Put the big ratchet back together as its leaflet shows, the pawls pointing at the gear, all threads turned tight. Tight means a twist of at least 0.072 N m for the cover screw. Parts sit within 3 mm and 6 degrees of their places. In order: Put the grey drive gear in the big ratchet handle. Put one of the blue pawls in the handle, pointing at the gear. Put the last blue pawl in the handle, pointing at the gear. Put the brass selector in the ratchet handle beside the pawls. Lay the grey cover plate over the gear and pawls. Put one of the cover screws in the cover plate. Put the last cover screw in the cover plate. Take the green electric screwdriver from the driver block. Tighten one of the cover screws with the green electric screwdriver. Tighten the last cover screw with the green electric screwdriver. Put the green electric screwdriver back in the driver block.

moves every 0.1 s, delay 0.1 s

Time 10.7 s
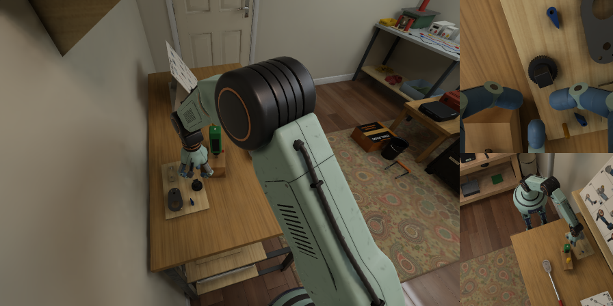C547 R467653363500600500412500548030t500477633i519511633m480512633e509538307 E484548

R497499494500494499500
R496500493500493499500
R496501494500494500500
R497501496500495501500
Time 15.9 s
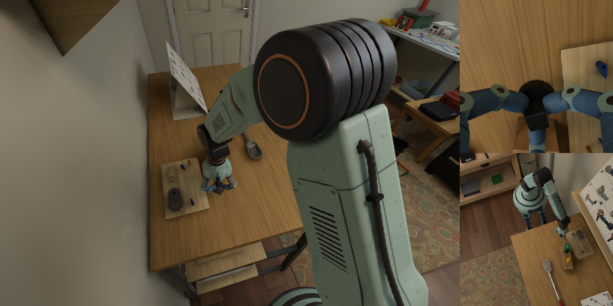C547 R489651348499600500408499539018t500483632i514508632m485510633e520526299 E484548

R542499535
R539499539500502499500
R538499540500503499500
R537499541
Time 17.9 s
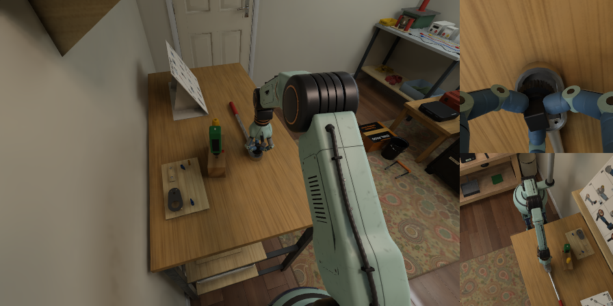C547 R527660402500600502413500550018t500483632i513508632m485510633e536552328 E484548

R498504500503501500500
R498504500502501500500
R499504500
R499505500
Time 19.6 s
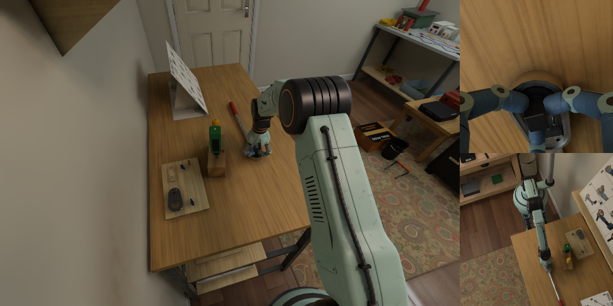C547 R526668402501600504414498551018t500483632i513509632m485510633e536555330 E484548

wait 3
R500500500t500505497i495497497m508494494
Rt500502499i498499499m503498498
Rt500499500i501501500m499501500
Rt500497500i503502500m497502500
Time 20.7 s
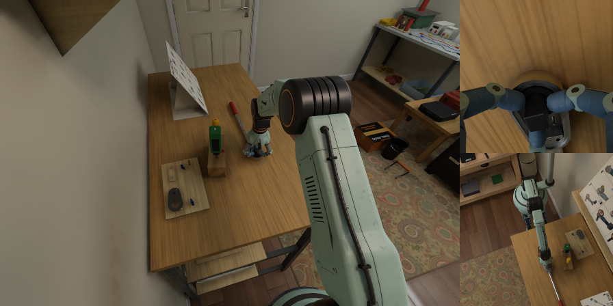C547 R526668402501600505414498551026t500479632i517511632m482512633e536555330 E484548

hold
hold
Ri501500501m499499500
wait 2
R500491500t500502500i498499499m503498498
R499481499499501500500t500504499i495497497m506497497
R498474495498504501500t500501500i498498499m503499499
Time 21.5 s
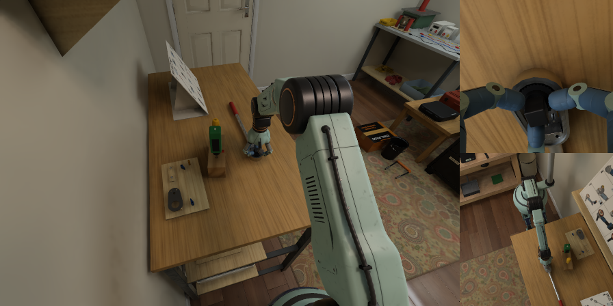C547 R526665402501600504414498551026t500479632i518511632m482510632e536554329 E484548

R497473490498509502500t500503499i495497498m505497498
R494480480500519502500t500499501i502501501m498501501
R490489470503529502500
R487493465504534503500
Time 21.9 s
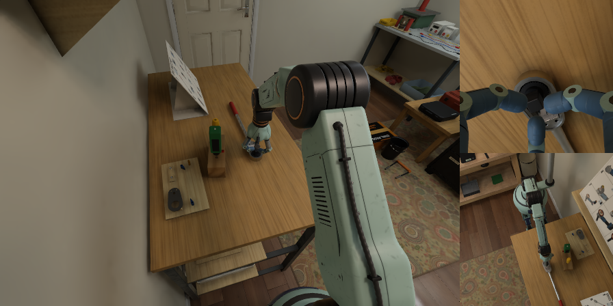C547 R524656396499600504427497568020t500481632i515509631m485509631e536546324 E484548

R487493463504535504500i501501501
R487494464504535505500
R486494465504535506500
R484495466504535507500
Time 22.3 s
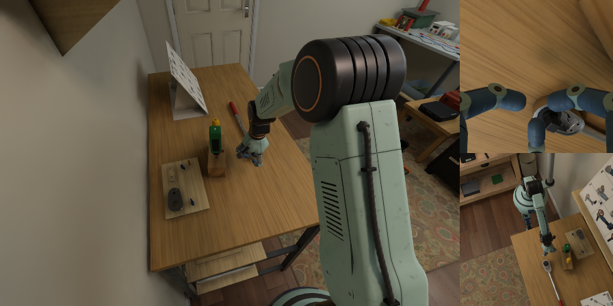C547 R518653380497599512471487595024t500480633i517510632m483510632e534533313 E484548

R482495468503535507500
R481496470502534507500
R479497471501534508500
R476498473499534509500
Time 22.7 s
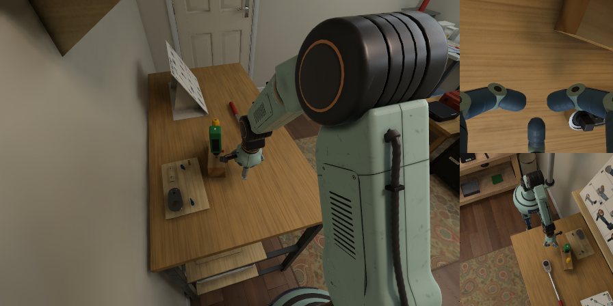C547 R511651366495598519523482596024t500480633i517510632m483510632e532525302 E484548

R474498475497535509500
R472498477496535509500
R470499477495534509500
R469500478495534509500
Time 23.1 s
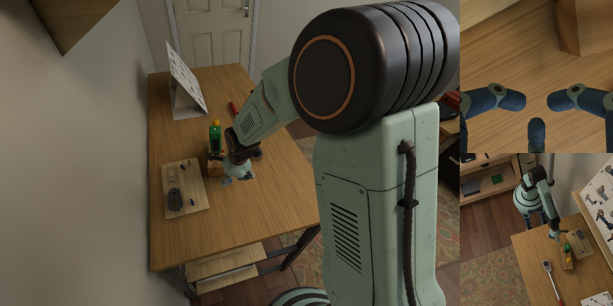C547 R499651356492598519569492572024t500480633i517510632m483510632e528522296 E484548

R467500478495535509500
R467500479496535508500
R467501480495535508500
R467503482494535507500
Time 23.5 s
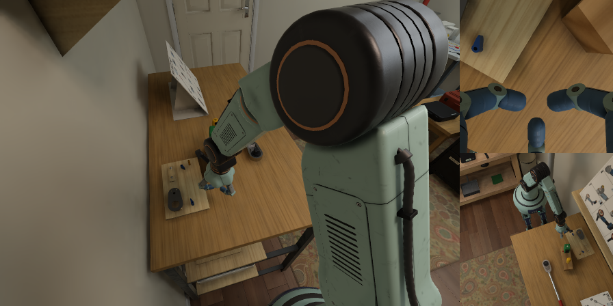C547 R483651345489598517597507522024t500480633i517510632m483510632e522521292 E484548

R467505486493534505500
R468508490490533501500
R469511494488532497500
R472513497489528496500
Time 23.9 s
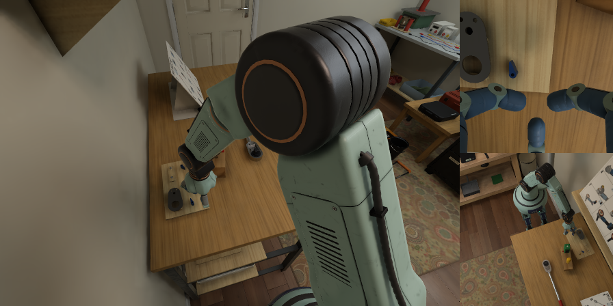C547 R471653340493599510597509477024t500480633i517510632m483510632e515524293 E484548

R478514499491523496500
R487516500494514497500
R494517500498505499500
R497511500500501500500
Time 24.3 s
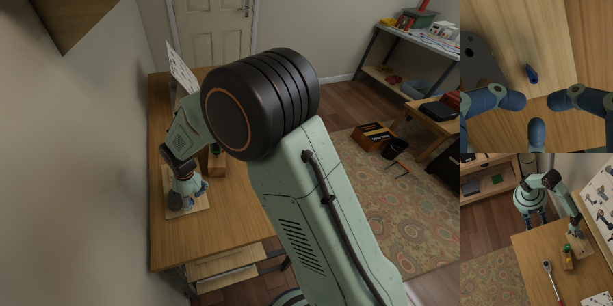C547 R463661339500600499587499450024t500480633i517510632m483510632e505534299 E484548

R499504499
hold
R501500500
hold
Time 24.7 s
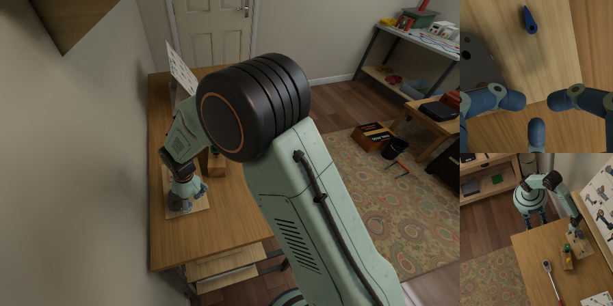C547 R463662339500600500587500450024t500480633i517510632m483510632e504535300 E484548

hold
R498500509
R495500519
R494500525
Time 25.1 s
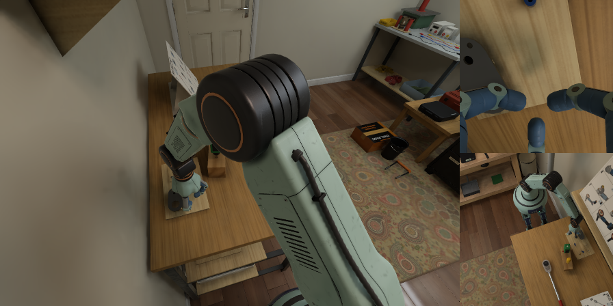C547 R462662343500600500587500450024t500480633i517510632m483510632e504536302 E484548

R494500526
R495500522
R496500517
R498500510
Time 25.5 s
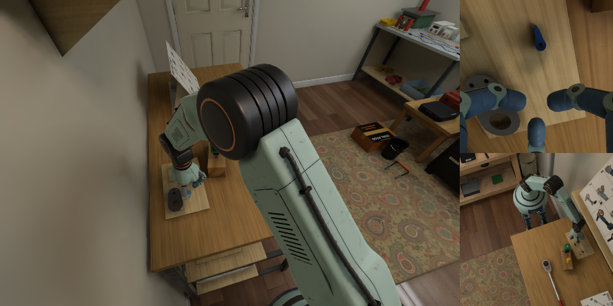C547 R460662352500600499587499450024t500480633i517510632m483510632e503541306 E484548

hold
R500500500
hold
R500500501500499500500
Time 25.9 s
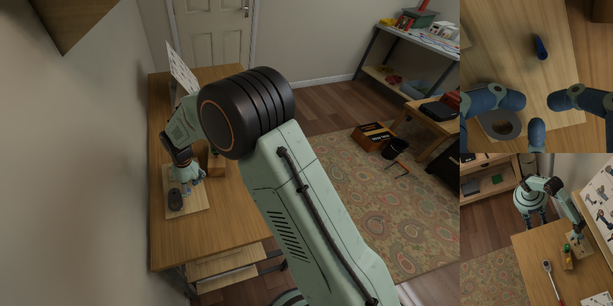C547 R460662353500600500587500450024t500480633i517510632m483510632e503541306 E484548

R501500505500495500500
R502500510500490500500
R502500513500486500500
R503500514500484500500
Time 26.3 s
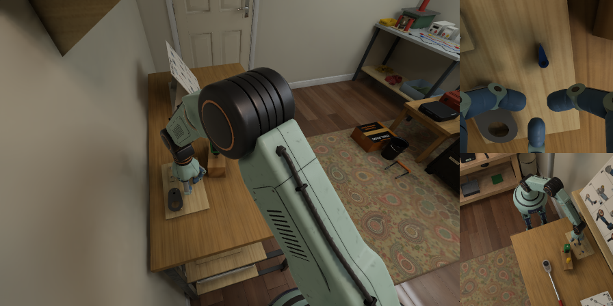C547 R460662357500600500593500462024t500480633i517510632m483510632e503543308 E484548

R503500515501484501500
R503500514501484501500
R503500512500486500500
R502500509500490500500
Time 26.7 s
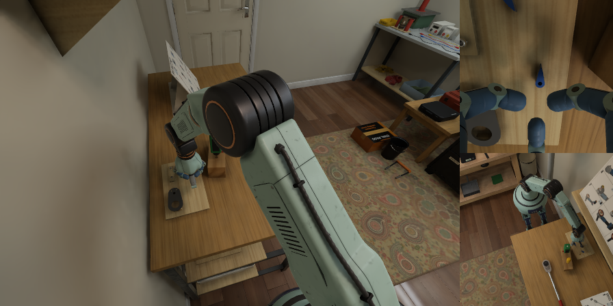C547 R461662362499600500598501482024t500480633i517510632m483510632e504544310 E484548

R501500506500495500500
hold
R500500500
hold
R500501500
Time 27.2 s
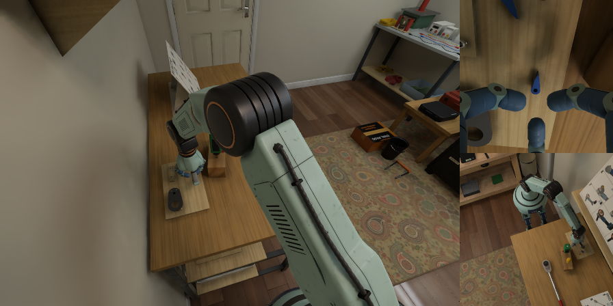C547 R462662364500600500599500489024t500480633i517510632m483510632e504546311 E484548

R500506500501502500500
R500512500501503500500
R499515500500503499500
R499515500
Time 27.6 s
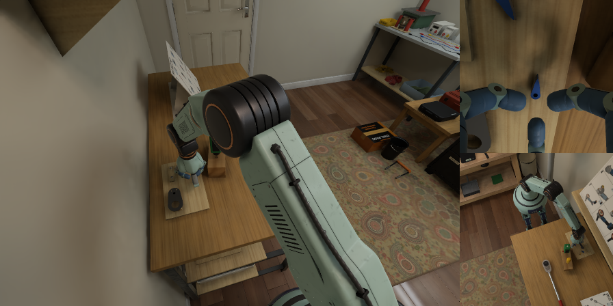C547 R461666364500600501599500486024t500480633i517510632m483510632e503548312 E484548

R500512500500500500500
R500509500
R500505499
hold
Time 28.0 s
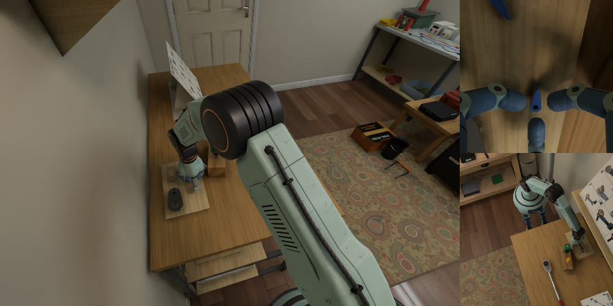C547 R461670364500600500599500486024t500480633i517510632m483510632e502550313 E484548

hold
Rt500505500i496497500m504498500
hold
Rt500505500m504498500
Rt500504500i496498500m504497500
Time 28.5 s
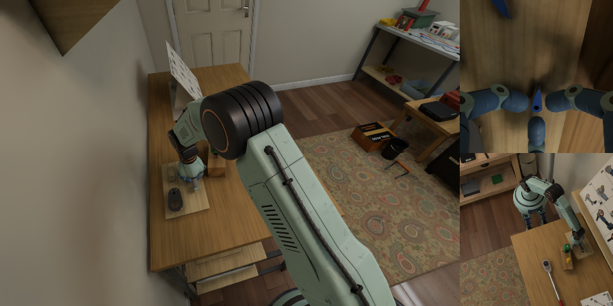C547 R461670364500600501599500486016t500484633i514508632m486509632e502550313 E484548

Rt500504500i496498500m504497500
Rt500504500i496498500m504497500
Rt500504500i496497500m504498500
Rt500499500i501500500m504498500
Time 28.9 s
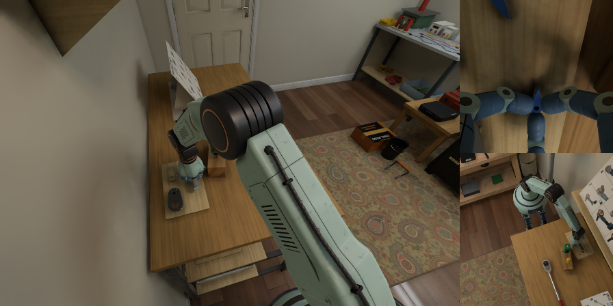C547 R461670364500600501599500486008t500488633i511507633m490506633e502550313 E484548

Rt500501499i498498498m501500499
Rt500502498i496498497m502499498
Rt500503498
hold
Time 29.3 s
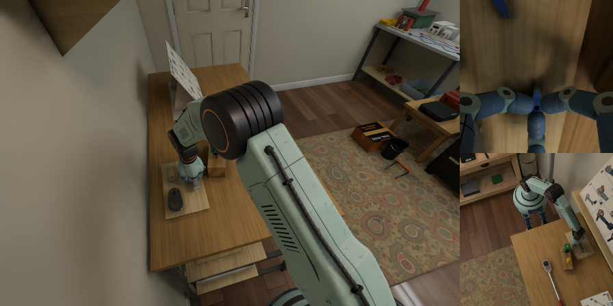C547 R461670364500600501599500486007t500488633i511507633m491505632e502550313 E484548

Ri497498498m501499499
hold
Ri497497498
R500499500
R500491500
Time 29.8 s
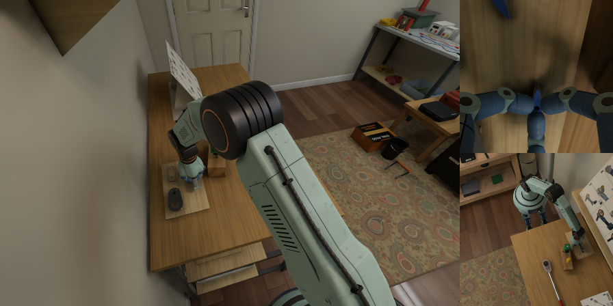C547 R461670364500600501599500486007t500488633i511507633m491505632e502550313 E484548

R501480500
R504471499500498500500
R509467496499494500500
R521472489499482500500
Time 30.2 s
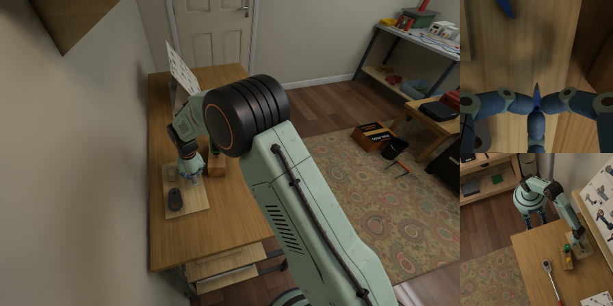C547 R462662364500600501599500487007t500488633i511507633m491505632e504545311 E484548

R533481484500471500500
R540487483500465500500
R543489485499464500500
R545492492499464499500
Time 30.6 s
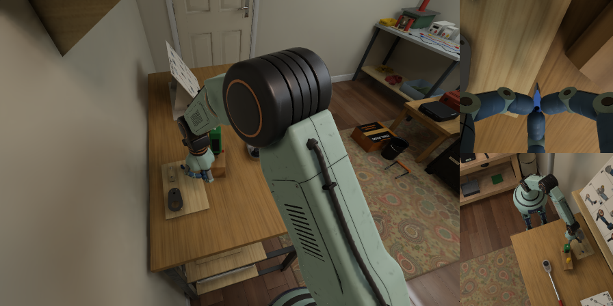C547 R477652357499600500595501531007t500488633i511507633m491505632e516531304 E484548

R546495498500464499500
R546498503500464500500
R548499507500463500500
R547500511500463499500
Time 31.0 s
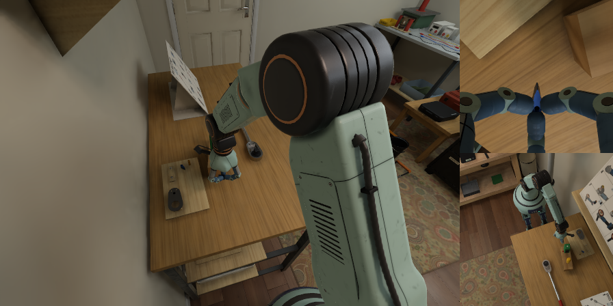C547 R497651357499600500566501575007t500488633i511507633m491505632e526526302 E484548

R543501513500464499500
R537502517500464499500
R531502522500463499500
R525503529500463499500
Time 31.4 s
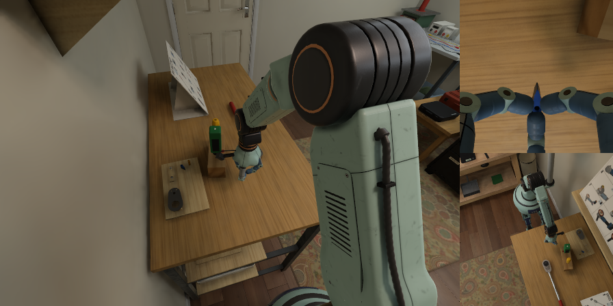C547 R513651362499600500525500597007t500488633i511507633m491505632e531527305 E484548

R519504534500463499500
R511505538500464499500
R505506543500463500500
R501506546500463500500
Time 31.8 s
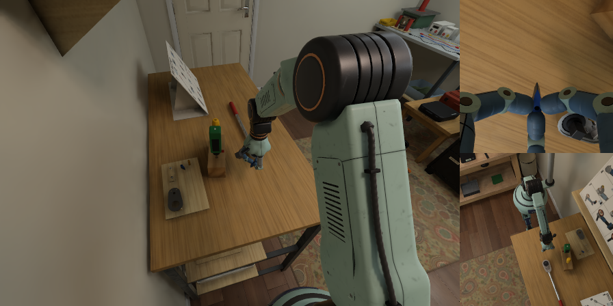C547 R521653379500600499465501593007t500488633i511507633m491505632e534536316 E484548

R500506548500464500500
R500506548500465500500
R499507547500465500500
R499508540501469500500
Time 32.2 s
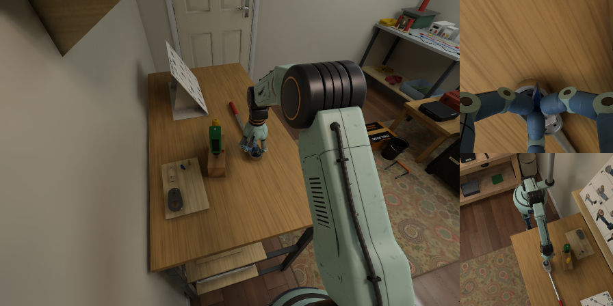C547 R521655400500600498421502562007t500488633i511507633m491505632e534552328 E484548

R500510532501474500500
R500514520501484500500
R500517509
R499511503
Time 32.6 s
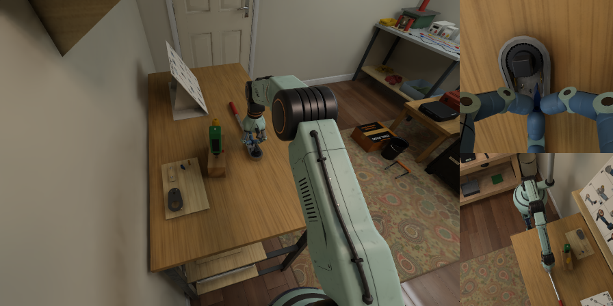C547 R521661411501600498406501534007t500488633i511507633m491505632e534564334 E484548

R500504501i497496498m500499500
hold
hold
hold
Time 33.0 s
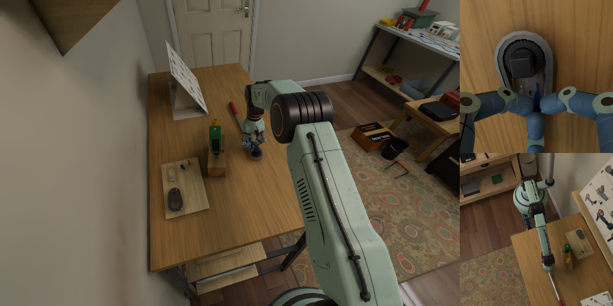C547 R521663412501600499406501534007t500488633i511507633m490505632e534565334 E484548

R499502500500500501500
R499504500500500502500
R500505500500500502500
R500505500
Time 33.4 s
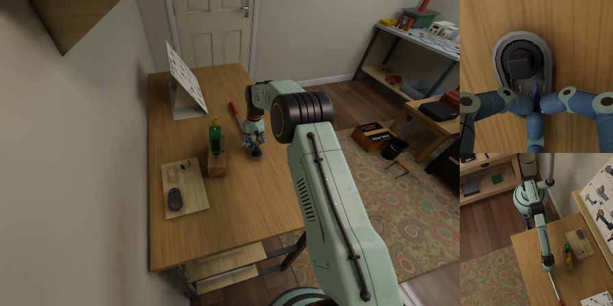C547 R521663412499600499406500534007t500488633i511507633m490505632e534565335 E484548

R500505500
R500505500
R500505500
R500505500
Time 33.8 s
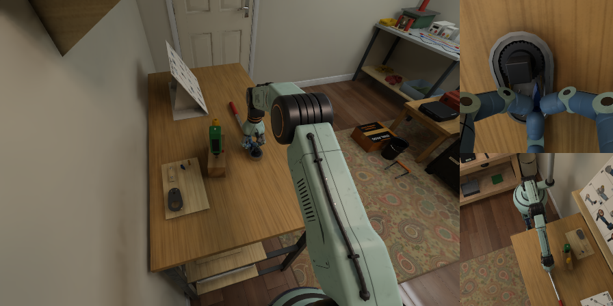C547 R521666412499600499406499534007t500488633i511507633m490505632e534567335 E484548

R500505500
R500505500
hold
hold
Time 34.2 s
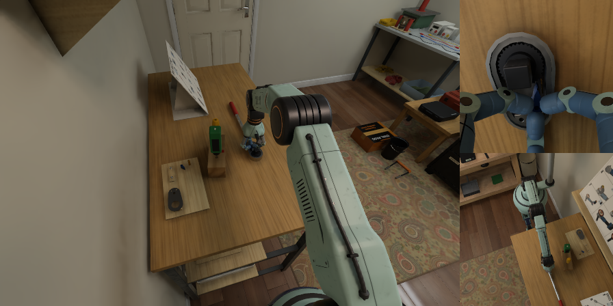C547 R521668412498600499406499534007t500488633i511507633m490505632e534568335 E484548

hold
Rt500501500i498498499m501500500
Rt500499500i499500500m501500500
Rt500498500i502501500m498501500
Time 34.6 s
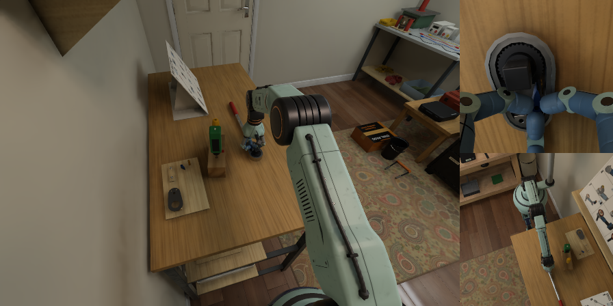C547 R521668412498600499406499534008t500488633i511507633m490505633e534568335 E484548

Rt500496500i504502500m496502500
Rt500494500i506503500m493504500
hold
Ri502501499
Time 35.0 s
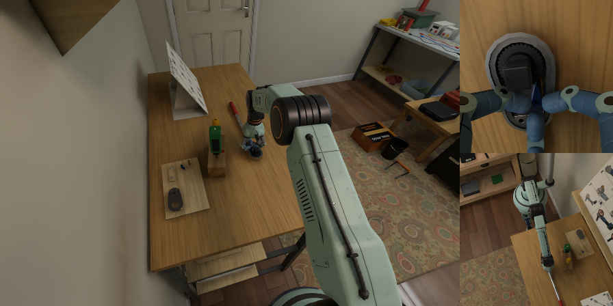C547 R521668412498600499406499534015t500484633i514508633m487507632e534568335 E484548

hold
Rm500501500
R500499500
hold
hold
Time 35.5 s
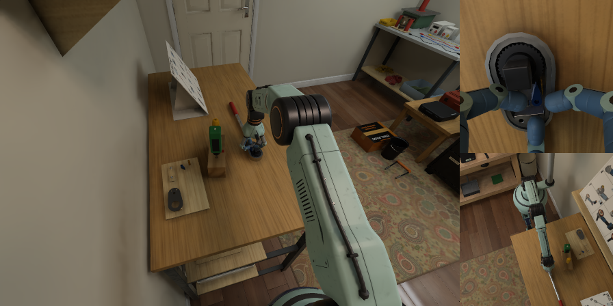C547 R521668412498600499406499534021t500481633i516509632m484509633e534568335 E484548

hold
R500490500t500499500i502501500m499501500
R499480498501500500500
R498473490502500500500
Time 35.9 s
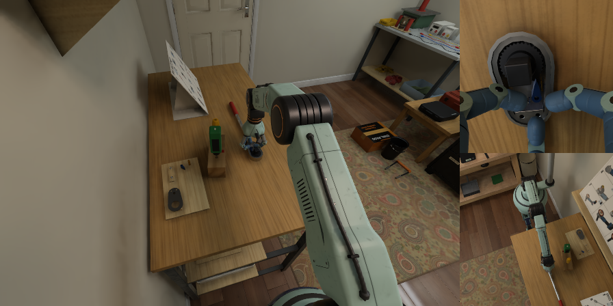C548 R521664411498600500406499534023t500481633i517510632m484510633e534564334 E484548

R496473480502499499500m499500500
R493481464503498500500
R490489451503497501500
R489493444503496501500
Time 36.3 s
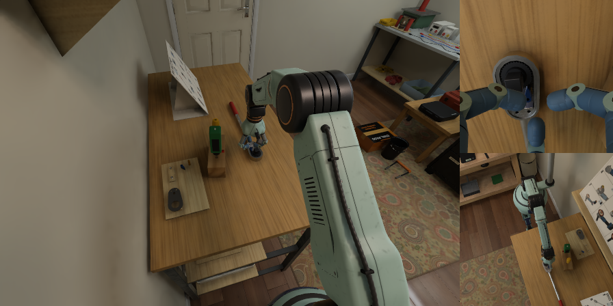C547 R518655397498600504405497532024t500480633i518510632m483510633e533546323 E484548

R489494443503496501500
R490495443503497501500
R489495444503497501500
R486495445503496501500
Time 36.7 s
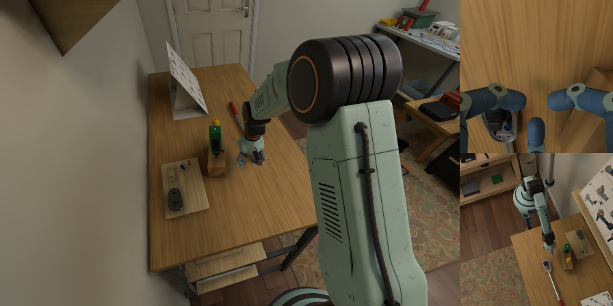C547 R513653373496599510404493527024t500480633i518510632m483510633e532529308 E484548

R482494447503496501500
R471495455503496502500
R459496466503496503500
R451498483503496504500
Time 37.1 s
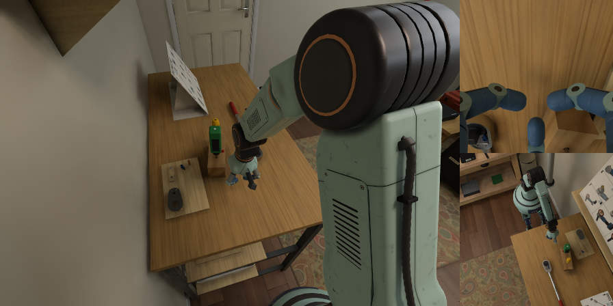C547 R501651354493598516403489520024t500480633i518510632m483510633e528521296 E484548

R446500497503496504500
R444501505503496504500
R444500509503496504500
R445500511503496504500
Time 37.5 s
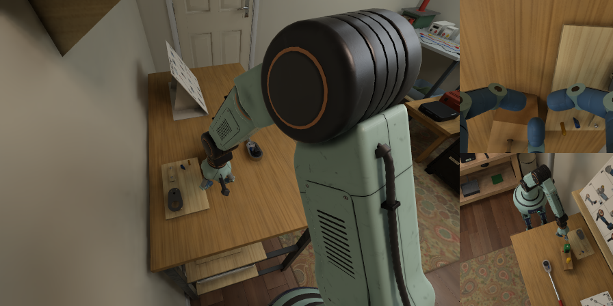C547 R481651354487597520402484515024t500480633i518510632m483510633e522523295 E484548

R445501513503496504500
R449504521501496502500
R457506530497496499500
R466509540492497495500
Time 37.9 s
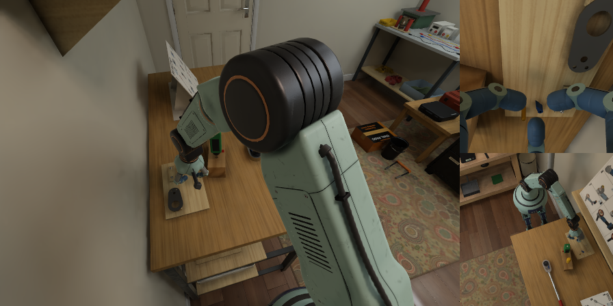C547 R456652363484597520402482508024t500480633i518510632m483510633e509534302 E484548

R473511546489497491500
R480512545489497490500
R484512541490497491500
R491515527494498495500
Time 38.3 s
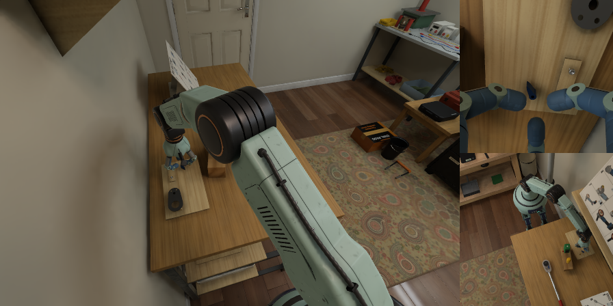C547 R447657381498600502400498505024t500480633i518510632m483510633e498560317 E484548

R496517513498499498500
R498510505
hold
hold
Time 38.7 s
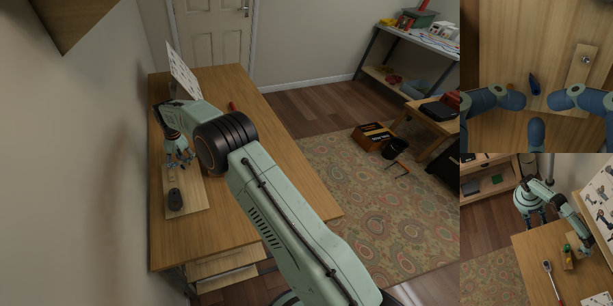C547 R445662384500600500400500504024t500480633i518510632m483510633e496570320 E484548

hold
R500509500
R500518500
R500520500
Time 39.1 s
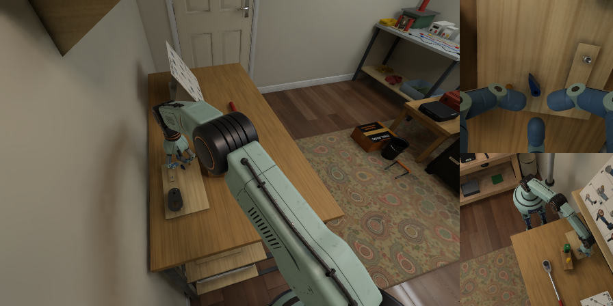C547 R445664384500600500400499504024t500480633i518510632m483510633e495570320 E484548

R500516500
R501508500
R501503500
hold
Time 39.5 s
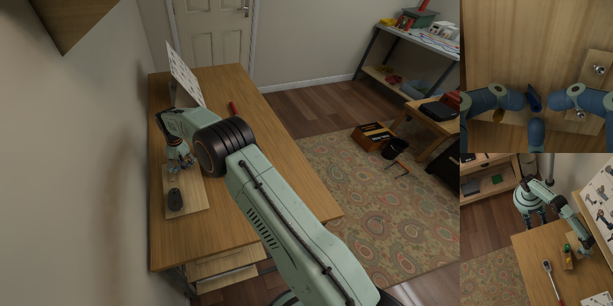C547 R445670384499600501400499505024t500480633i518510632m483510633e495573321 E484548

hold
Rt500505500i496498500m504498500
hold
Rt500505500i496498500m504498500
Rt500504500i496497500m504497500
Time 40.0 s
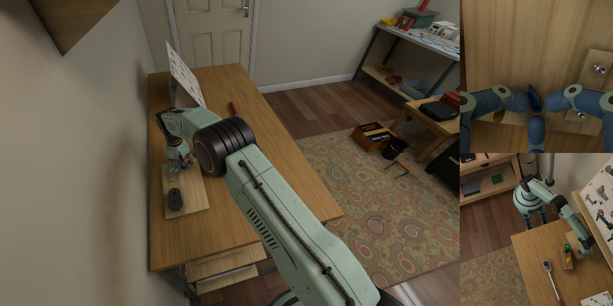C547 R445670384499600501400499505017t500485633i515509633m486508633e495573321 E484548

Rt500504500i496497500m504497500
Rt500504500i496497500m504497500
Rt500505500i495498500m505498500
Rt500501499i499499499m501500499
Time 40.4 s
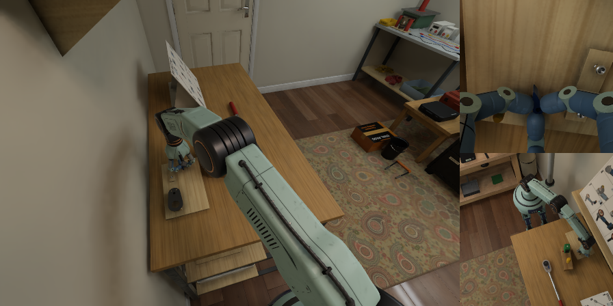C547 R445670384499600501400499505008t500488633i511506633m489506633e495573321 E484548

Rt500502497i497498497m503499497
hold
Rt500502498
Rm502499499
